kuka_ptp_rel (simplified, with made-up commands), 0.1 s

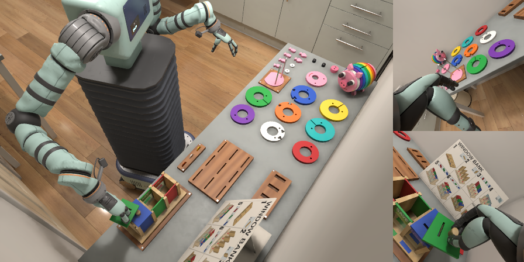R joints -37 45 41 110 81 -72 18, 220 -600 173, -1 0 -100, 94 -33 -1, 10, tips 13 26 105, 18 49 106, 4 49 104. L joints -8 6 -8 135 33 -106 41, 341 216 139, 0 0 -100, -100 0 0, 81, tips 13 10 103, 18 -89 104, 3 -90 105. Torso joints 341. Base. Camera 535 -814 1023, -18 54 -82, 96 28 -3

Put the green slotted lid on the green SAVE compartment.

R: PTP_REL {A1 0.03, A2 0.75, A3 -0.18, A4 -0.43, A5 3.18, A6 0.07, A7 -4.28}
R: GRIP(0.0)
L: PTP_REL {A1 -0.01, A2 0.01, A3 0.05, A4 0.03, A5 0.06, A6 -0.02, A7 -0.01}
